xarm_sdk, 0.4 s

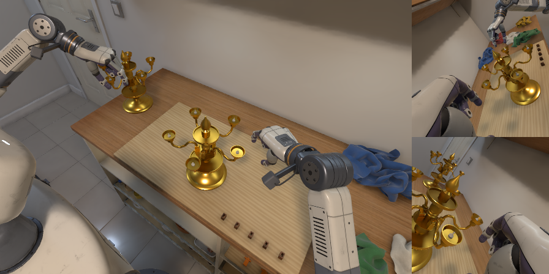R 542 -170 1104, 22 36 -91, 49 76 42, 35, tips 15 12 124, 15 81 125, 6 44 74, -10 40 66, -21 38 59. L 453 302 1194, 13 -27 -95, -43 85 -30, 33, tips 15 -14 125, 15 -80 126, 6 -44 74, -10 -40 65, -21 -39 60. Base. Camera 131 -288 1603, 54 40 -74, 59 -81 -1
right.set_servo_cartesian([542.3, -169.7, 1104.4, 155.1, -0.3, 147.4])
right.set_gripper_position(309)
right.move_thumb(14.6, 12.3, 124.4)
right.move_index(14.8, 80.5, 125.5)
right.move_middle(6.4, 44.0, 73.7)
right.move_ring(-9.9, 39.9, 66.1)
right.move_little(-21.4, 38.5, 59.1)
left.set_servo_cartesian([452.6, 302.0, 1194.3, -162.6, -0.1, -153.2])
left.set_gripper_position(292)
left.move_thumb(14.8, -13.8, 124.7)
left.move_index(14.6, -79.9, 125.6)
left.move_middle(6.5, -43.6, 73.8)
left.move_ring(-9.5, -40.1, 65.5)
left.move_little(-21.3, -39.1, 59.6)
base.move(0.0, 0.0, 0.0)

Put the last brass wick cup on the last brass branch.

right.set_servo_cartesian([500.3, -236.5, 1091.1, 148.3, 0.1, 155.1])
right.set_gripper_position(312)
right.move_thumb(14.7, 12.4, 124.4)
right.move_index(14.8, 80.7, 125.5)
right.move_middle(6.4, 43.9, 73.4)
right.move_ring(-9.9, 39.8, 66.2)
right.move_little(-20.8, 38.7, 58.5)
left.set_servo_cartesian([452.4, 301.9, 1194.2, -162.7, -0.1, -153.2])
left.move_thumb(14.7, -13.2, 124.7)
left.move_index(14.6, -80.3, 125.6)
left.move_middle(6.5, -43.2, 73.3)
left.move_ring(-9.5, -40.0, 65.2)
left.move_little(-20.9, -39.1, 59.0)
base.move(0.0, 0.1, 0.0)
